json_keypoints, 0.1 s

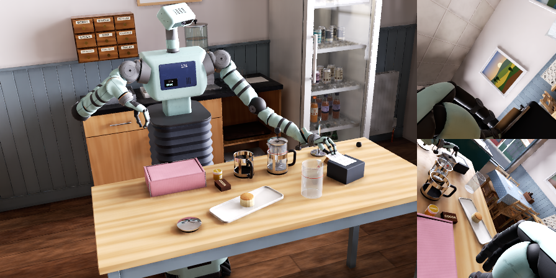R 402 -240 291, 6 6 -100, 70 71 9, 12, tips 13 27 104, 17 52 105, 3 51 105. L 597 572 86, 80 21 -56, -54 -13 -83, 0, tips 13 -33 103, 18 -42 105, 4 -43 104. Base. Camera 2104 -432 897, -89 25 -38, 29 95 -6
{"right": {"points": [394.7, -247.0, 410.1, 390.7, -250.8, 289.1, 413.2, -228.2, 291.9], "thumb": [12.5, 27.0, 104.4], "index": [17.4, 51.9, 105.0], "middle": [3.2, 51.4, 105.5]}, "left": {"points": [500.0, 547.3, 153.1, 591.1, 570.7, 78.0, 601.9, 573.4, 94.6], "thumb": [13.2, -32.8, 103.2], "index": [18.2, -42.5, 104.9], "middle": [3.6, -43.1, 104.2]}, "base": [0.0, 0.0, 0.000]}

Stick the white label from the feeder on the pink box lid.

{"right": {"points": [394.7, -246.8, 410.1, 390.8, -250.8, 289.2, 413.2, -228.2, 291.9], "thumb": [12.4, 27.1, 104.0], "index": [17.4, 52.1, 105.1], "middle": [3.3, 51.4, 105.5]}, "left": {"points": [501.8, 547.5, 156.5, 592.9, 570.8, 81.3, 603.7, 573.5, 97.9], "thumb": [13.8, -42.3, 99.8], "index": [16.8, -35.4, 101.6], "middle": [3.7, -41.2, 103.6]}, "base": [0.1, 0.1, 0.000]}
